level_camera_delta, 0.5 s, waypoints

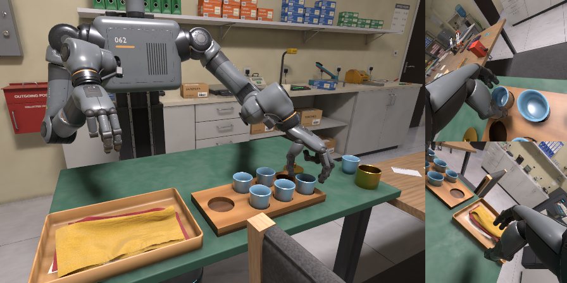R -249 202 565, 0 100 0, 56 0 -83, 61, tips 17 8 124, 27 85 125, 6 86 125, -13 40 67. L 256 306 605, 1 100 0, -93 1 36, 60, tips 17 -9 124, 27 -85 125, 6 -85 124, -13 -40 66. Base. Camera 381, 0 34 94, 100 -1 0

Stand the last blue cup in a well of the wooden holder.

R500500500500500500501t500500500i500500500m500500500r500500500 L548473537501484500505t500502500i500498500m500498500r500500500
